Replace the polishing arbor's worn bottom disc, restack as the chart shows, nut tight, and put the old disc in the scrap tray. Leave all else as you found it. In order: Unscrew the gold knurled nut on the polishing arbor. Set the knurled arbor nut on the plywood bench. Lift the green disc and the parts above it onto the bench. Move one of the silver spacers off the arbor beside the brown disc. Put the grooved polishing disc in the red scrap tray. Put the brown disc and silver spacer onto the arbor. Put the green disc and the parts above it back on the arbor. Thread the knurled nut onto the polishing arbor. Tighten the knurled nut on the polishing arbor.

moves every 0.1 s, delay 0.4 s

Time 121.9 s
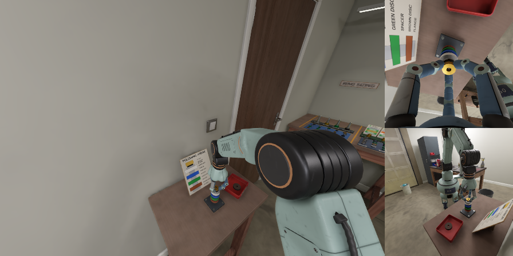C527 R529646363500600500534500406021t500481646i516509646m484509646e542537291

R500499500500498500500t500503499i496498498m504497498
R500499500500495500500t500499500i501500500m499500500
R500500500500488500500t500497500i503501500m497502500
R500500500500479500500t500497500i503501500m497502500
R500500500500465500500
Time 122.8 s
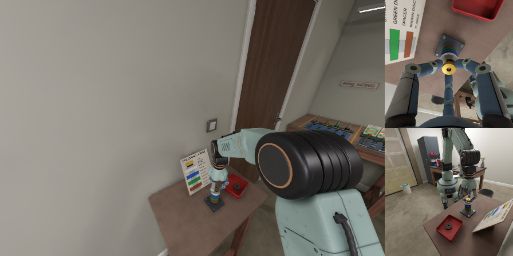C527 R529646363500600500563500422029t500478646i520511646m480511647e542537291

R500500500500446499500
R500500500500446499500
R500500500500447500500
R500500500500446500500
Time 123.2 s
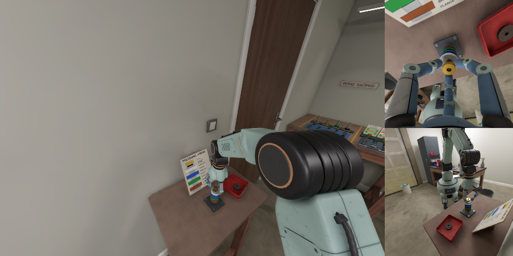C527 R529646363500600500600500492032t500476646i521512646m479512647e542537291

R500500500500446500500
R500500500500446500500
R500500500500446499500
R500500500500447499500
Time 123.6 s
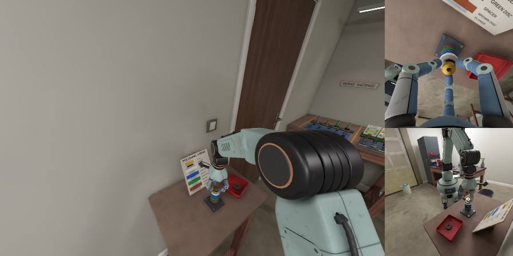C527 R529646363500600500580500560033t500475646i521512646m479513647e542537291

R500500500500447500500
R500500500500446500500
R500500500500446500500
R500500500500446500500
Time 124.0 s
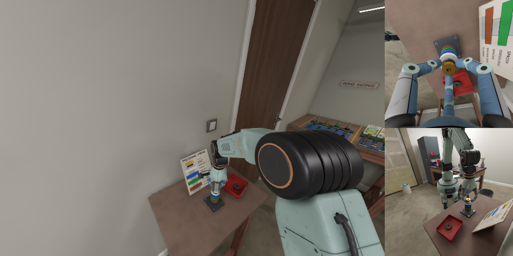C527 R529646363500600500500500600033t500475646i521512646m479513647e542537291

R500500500500446499500
R500500500500446499500
R500500500500446500500
R500500500500446500500
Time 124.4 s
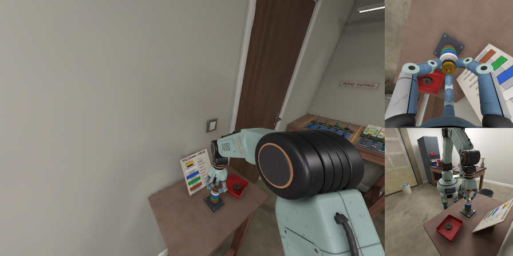C527 R529646363499600500427500568033t500475646i521512646m479513647e542537291

R500500500500446500500
R500500500500445499500
R500500500501445499500
R500500500500446500500
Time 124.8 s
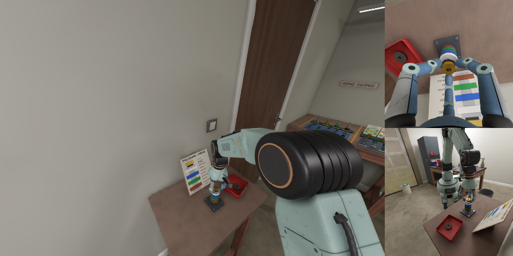C527 R529646363500600500400500493033t500475646i521512646m479513647e542537291

R500500500500447500500
R500500500500447500500
R500500500500450500500
R500500500500469500500
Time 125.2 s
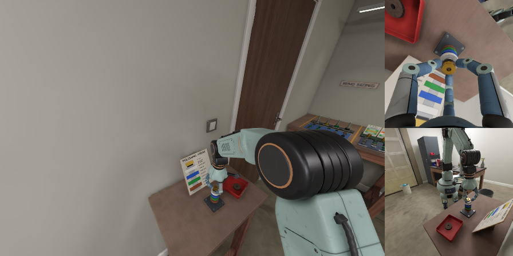C527 R529646363500600500439500421033t500475646i521512646m479513647e542537291

R500500500500489500500
hold
hold
R500500500501503500500t500504500i496498500m504497500
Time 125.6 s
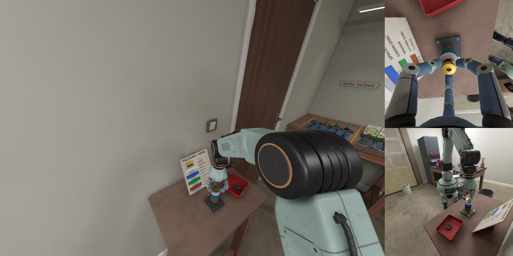C527 R529646363500600500501500400033t500475646i521512646m479513647e542537291

R500500500501506500500
R500500500500513500500t500504500m504497500
R500500500500522500500t500504500i496498500m505497500
R500500500500536500500t500504500i501500500m505497500
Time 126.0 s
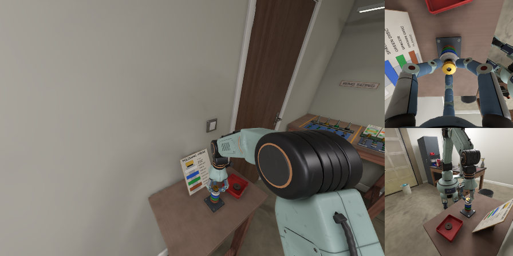C527 R529646363500600500502500400031t500476646i520512646m479512647e542537291

R500500500500547500500t500503499i496498498m505497498
R500500500500552501500t500511494i485492492m514491491
R500501500500554501500t500518490i476487485m523486484
R500500500499554500500t500521489i474486483m525485482
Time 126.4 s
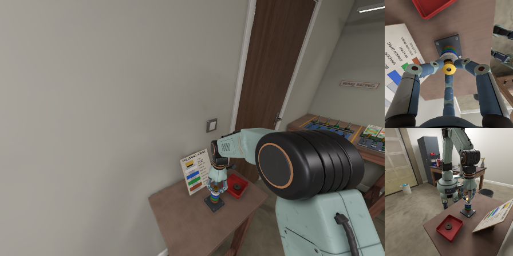C527 R529646363500600500467500406024t500480647i518510647m483510648e542537291

R500499500499555500500t500520490m524485483
R500499499500554500500i475487484
R500499499500554501500
R500499499500555501500
